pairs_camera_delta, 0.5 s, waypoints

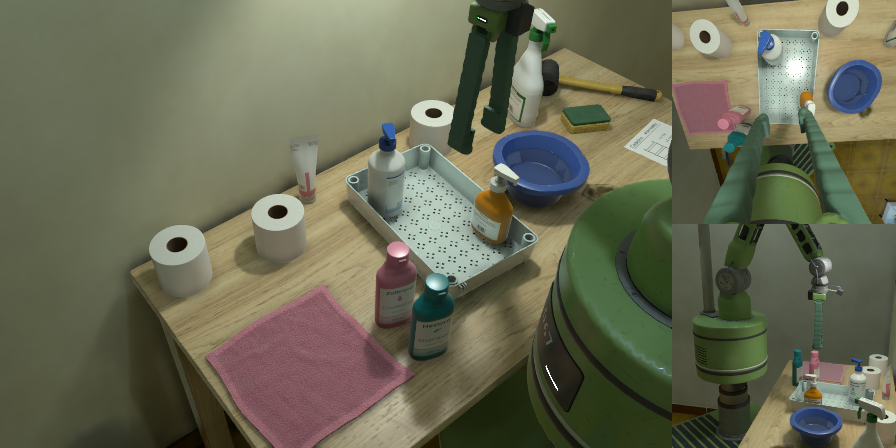R 228 -152 1044, 1 71 70, 75 -47 47, 61. Camera 942, -2 -70 -71

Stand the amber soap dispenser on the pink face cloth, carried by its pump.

position x=+67 y=+18 z=+80 rotation rx=+0.8 ry=+3.8 rz=+2.8
